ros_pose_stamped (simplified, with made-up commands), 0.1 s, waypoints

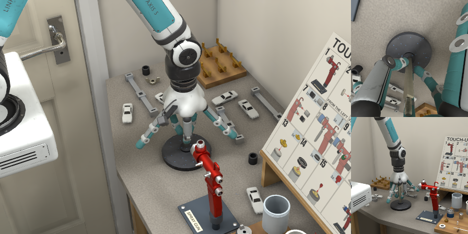R 478 -38 66, 0 0 -100, 30 95 0, 18, tips 0 -17 147, 113 -37 129, 11 14 147, -10 14 147, -109 -35 133. Base. Camera 68 -989 1030, 28 70 -66, 91 -41 -4
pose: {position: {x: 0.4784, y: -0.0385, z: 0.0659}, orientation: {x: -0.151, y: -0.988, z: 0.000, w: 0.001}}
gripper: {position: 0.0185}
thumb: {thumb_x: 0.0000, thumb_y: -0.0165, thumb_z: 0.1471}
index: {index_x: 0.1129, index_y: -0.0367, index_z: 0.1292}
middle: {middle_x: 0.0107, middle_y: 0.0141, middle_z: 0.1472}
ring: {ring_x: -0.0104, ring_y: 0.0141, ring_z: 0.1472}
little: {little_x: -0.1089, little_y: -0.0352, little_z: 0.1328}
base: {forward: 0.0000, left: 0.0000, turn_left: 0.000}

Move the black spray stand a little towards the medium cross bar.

pose: {position: {x: 0.4783, y: -0.0385, z: 0.0659}, orientation: {x: -0.159, y: -0.987, z: 0.000, w: 0.000}}
gripper: {position: 0.0072}
thumb: {thumb_x: 0.0000, thumb_y: -0.0105, thumb_z: 0.1466}
index: {index_x: 0.1128, index_y: -0.0368, index_z: 0.1292}
middle: {middle_x: 0.0066, middle_y: 0.0091, middle_z: 0.1467}
ring: {ring_x: -0.0064, ring_y: 0.0091, ring_z: 0.1467}
little: {little_x: -0.1126, little_y: -0.0364, little_z: 0.1291}
base: {forward: 0.0006, left: 0.0002, turn_left: 0.000}
